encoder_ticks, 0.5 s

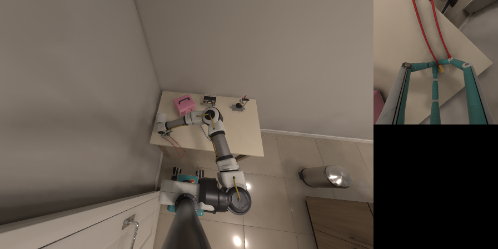R joints 96 -11 -118 90 93 -60 3, 450 236 11, 1 3 -100, -12 99 3, 2, tips 0 -2 198, 12 8 199, -6 1 199. Torso joints 370. Camera 61 5 1074, 43 5 -90, 11 -99 0
3135,1919,707,3076,3106,1367,2086,2,0,-2,198,12,8,199,-6,1,199,370

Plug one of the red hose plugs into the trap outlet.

3150,1924,723,3087,3116,1352,2086,31,0,17,189,-16,-10,185,22,-13,184,370
